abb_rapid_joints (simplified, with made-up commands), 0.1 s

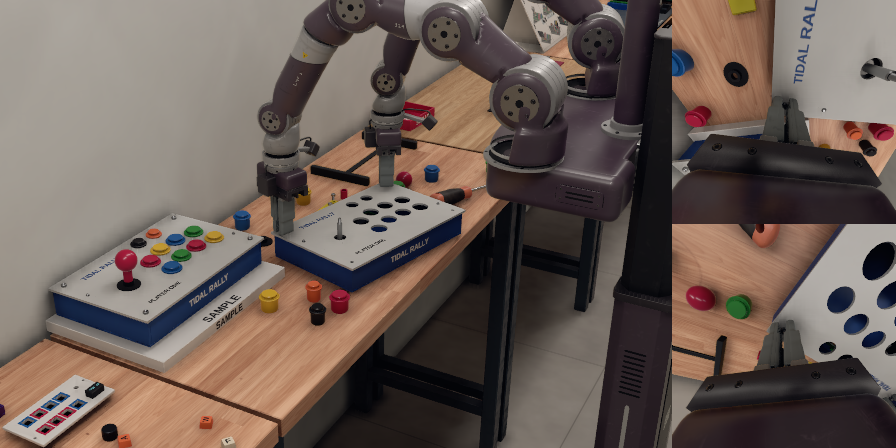R joints -19 44 23 93 0 19 -13, 437 -62 73, 1 0 -100, -54 84 0, 8. L joints 5 54 15 82 0 29 66, 511 226 72, 0 0 -100, -94 33 0, 8. Torso joints 834. Base. Camera -394 1608 893, 44 -78 -44, -87 -49 -1
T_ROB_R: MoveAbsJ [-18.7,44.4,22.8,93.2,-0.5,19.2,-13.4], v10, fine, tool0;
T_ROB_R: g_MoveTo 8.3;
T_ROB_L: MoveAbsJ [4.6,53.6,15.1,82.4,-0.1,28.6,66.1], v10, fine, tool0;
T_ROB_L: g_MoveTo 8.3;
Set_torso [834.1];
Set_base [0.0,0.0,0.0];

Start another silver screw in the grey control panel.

T_ROB_R: MoveAbsJ [-18.7,44.5,23.1,92.8,-0.8,19.3,14.4], v20, fine, tool0;
T_ROB_R: g_MoveTo 0.0;
T_ROB_L: MoveAbsJ [4.6,53.6,15.3,81.9,0.1,28.9,37.5], v20, fine, tool0;
T_ROB_L: g_MoveTo 0.0;
Set_base [-0.1,0.0,0.0];
